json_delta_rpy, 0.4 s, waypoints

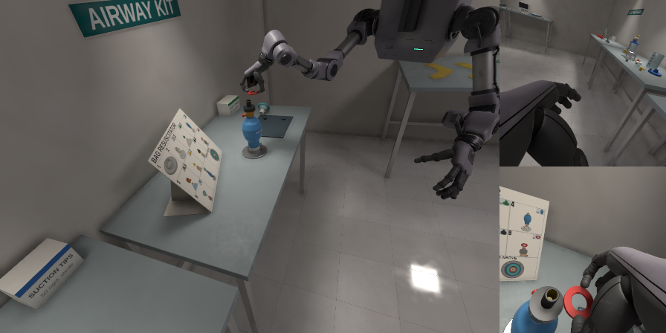R 690 -347 293, 13 5 -99, 25 -97 -1, 23, tips 15 20 109, 23 72 110, 5 45 65, -12 43 57, -28 40 52. L 581 342 134, 51 -57 -64, -74 -67 1, 96, tips 15 26 117, 27 -119 116, 5 -119 117, -17 -119 114, -42 -113 95. Base. Camera 1316 462 654, -45 -66 -60, -77 63 -12

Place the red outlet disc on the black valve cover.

{"right": {"position": {"x": 16.5, "y": 0.4, "z": -5.0}, "rotation": {"roll": -0.2, "pitch": -0.4, "yaw": 0.0}, "grip": 0.08, "thumb": {"thumb_x": 0.6, "thumb_y": 4.2, "thumb_z": -1.1}, "index": {"index_x": 0.0, "index_y": -4.1, "index_z": -1.3}, "middle": {"middle_x": 0.0, "middle_y": 0.1, "middle_z": 0.0}, "ring": {"ring_x": 0.1, "ring_y": 0.1, "ring_z": 0.0}, "little": {"little_x": 0.2, "little_y": 0.1, "little_z": -0.1}}, "left": {"position": {"x": -0.5, "y": 0.3, "z": -0.1}, "rotation": {"roll": 0.0, "pitch": 0.1, "yaw": 0.0}, "thumb": {"thumb_x": 0.1, "thumb_y": 0.1, "thumb_z": 0.0}, "index": {"index_x": 0.4, "index_y": 0.1, "index_z": 0.0}, "ring": {"ring_x": 0.1, "ring_y": -0.4, "ring_z": 0.2}, "little": {"little_x": -0.3, "little_y": -0.9, "little_z": -0.5}}, "base": {"forward": 0.0, "left": -0.1, "turn_left": 0.0}}
